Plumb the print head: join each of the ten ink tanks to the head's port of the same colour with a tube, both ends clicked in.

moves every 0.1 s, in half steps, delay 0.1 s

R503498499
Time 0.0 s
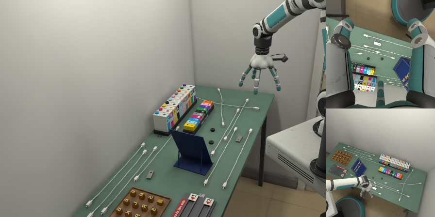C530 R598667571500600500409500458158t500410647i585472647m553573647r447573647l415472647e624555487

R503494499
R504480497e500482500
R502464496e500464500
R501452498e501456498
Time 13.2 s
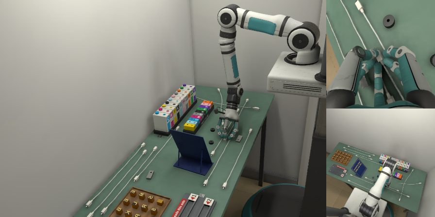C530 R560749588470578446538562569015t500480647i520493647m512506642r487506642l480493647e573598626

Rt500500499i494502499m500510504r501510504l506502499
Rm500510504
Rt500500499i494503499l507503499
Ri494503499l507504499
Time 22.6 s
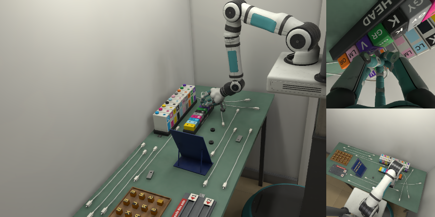C530 R539732658428557539450418529000t500499638i511497647m508507644r492507644l489497648e582594636

Rt500489506i494502494m497499497r504499497l507502493
Rt500483509i505499499m503508502r498508502l495498498
Rt500482509i507499499m504510503r497510503l493499498
Rt500485507m504511504r496511504l494499499
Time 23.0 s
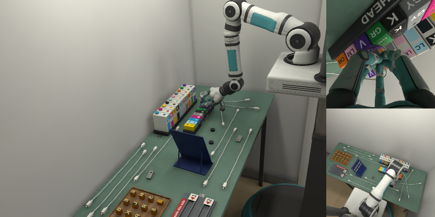C530 R538731659428558539450419529008t500488644i514495646m509509644r491508644l486495647e582593636

Rt500495502r497509503l496499500
Rt500499500i501499501m501502501r499503501l499500501
R504496498t500502499m500499500r500499500
R513490494
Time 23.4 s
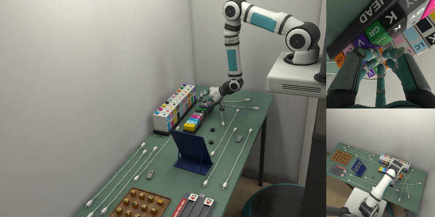C530 R538731659428558539450418529026t500480647i518494647m512517647r488518647l481494647e582593636

R525480487t500499500i502500500m500500499r499500500l498499500
R541468479t500497500i503499500m501502500
R548462476m501502500
R534476483
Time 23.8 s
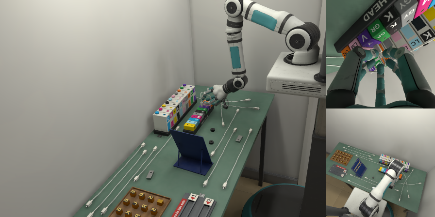C530 R544725655428558539450418529026t500479647i520493647m512517647r488517647l480494647e584588636

hold
hold
hold
R502498499
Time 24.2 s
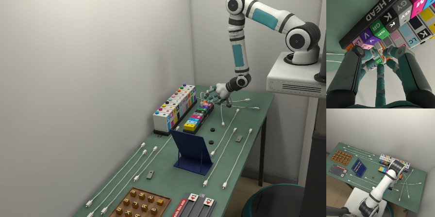C530 R547724654428558539450418529028t500478647i521493647m513518647r487517647l480493647e586586636

hold
R507492505498502501500
R517484512495510503500
R521484516493518504500
R520488512489526505500
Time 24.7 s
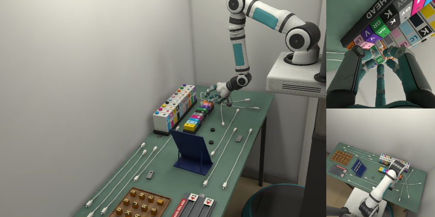C530 R548722655429558540452419532028t500478647i521493647m513518647r487517647l480493647e587584636

R516492510487530506500
R514494511487532506500
R514496511488532508500
R514496511489532510500
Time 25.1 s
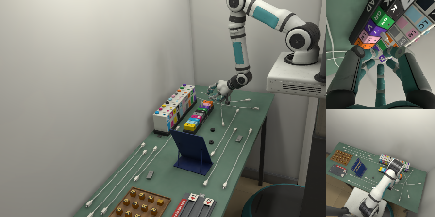C530 R552720659436559549464420549028t500478647i521493647m513518647r487517647l479493647e586582634

R516496510489532510500
R515496508490532512500
R513498509491532513500
R513498509493532513500
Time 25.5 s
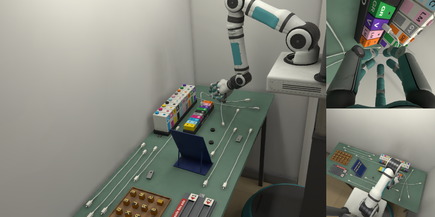C530 R555720661444559558481423561028t500478647i521493647m513518647r487517647l479493647e583581630

R513496509493532513500
R513496509494532514500
R512498510494532514500
R511498508494532514500
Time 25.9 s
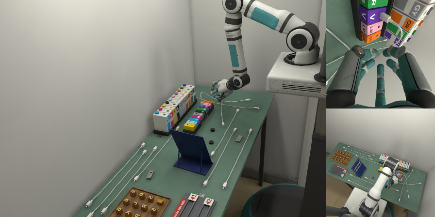C530 R558719663454557568508426567028t500478647i521493647m513518647r487517647l479493647e580582626

R513498509495530516500
R513498509497530517500
R512496510497530517500
R511496508498530519500
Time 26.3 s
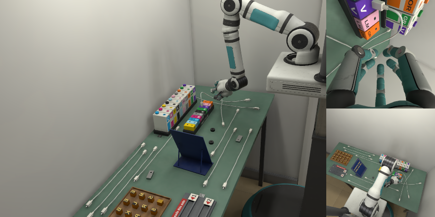C530 R561719666465555576533432565028t500478647i521493647m513518647r487517647l479493647e577583623

R513498507498530519500
R513500507500530518500
R511498508501530520500
R511498508501530520500
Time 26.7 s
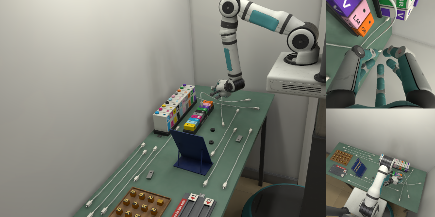C530 R563719668475552582556439556028t500478647i521493647m513518647r487517647l479493647e574585619

R511498508501528520500
R511498508501528520500
R511498508502528521500
R510498506504528521500
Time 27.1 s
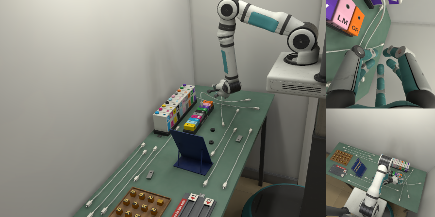C530 R565718669485549586574447542028t500478647i521493647m513518647r487517647l479493647e571586617

R510498506504528521500
R509498509505528522500
R511498508505528522500
R511498508505526522500
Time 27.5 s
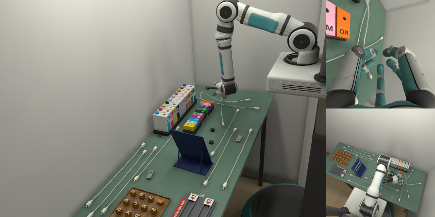C530 R568718671498544590590462521028t500478647i521493647m513518647r487517647l479493647e570588615

R510498506505526522500
R508498507505526522500
R508498507506528521500
R509498509506528521500
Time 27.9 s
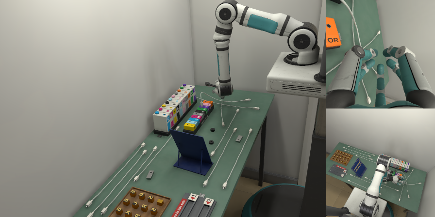C530 R570718673509542590598478500028t500478647i521493647m513518647r487517647l479493647e569590614

R511498508506526521500
R511498508506526521500
R508498507506526521500
R508498507507526523500
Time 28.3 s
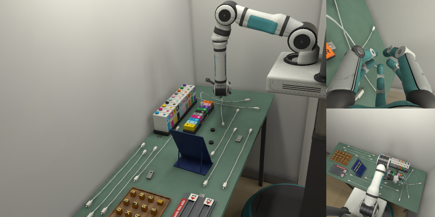C530 R572718674521540589598495479028t500478647i521493647m513518647r487517647l479493647e568591614

R510498506507526523500
R508498507508526521500
R508498507508526521500
R508498507509526522500
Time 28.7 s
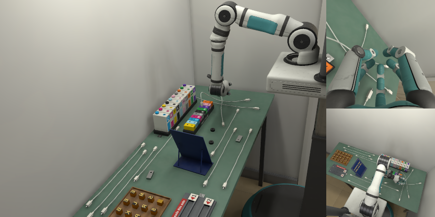C530 R573718675531540587592511462028t500478647i521493647m513518647r487517647l479493647e568592615

R508496507509526522500
R511496508508526521500
R509498509508526521500
R508498507508528521500
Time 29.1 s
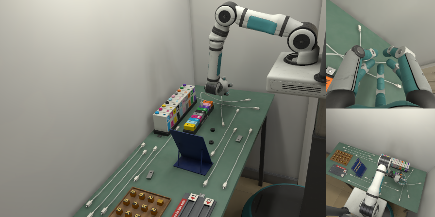C530 R575717677543540581577530444028t500478647i521493647m513518647r487517647l479493647e569593616

R508498507508528521500
R508498507510526520500
R508498507510526520500
R509498509510528520500
